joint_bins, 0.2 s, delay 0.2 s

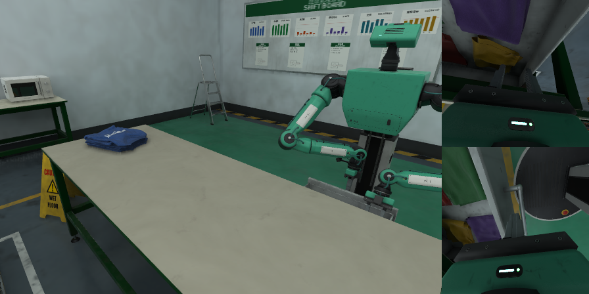R joints 47 16 -121 124 24 -91 33, 193 -28 723, 17 -1 -99, -99 1 -17, 0. L joints 24 41 -77 119 2 -76 80, 420 146 732, 51 -1 -86, 0 100 -2, 45. Torso joints 688. Base. Camera 1565 293 1459, -68 -64 -37, -69 73 0

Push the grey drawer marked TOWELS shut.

128 128 128 129 128 127 128 0 134 136 128 145 145 116 129 150 127 128 128 128
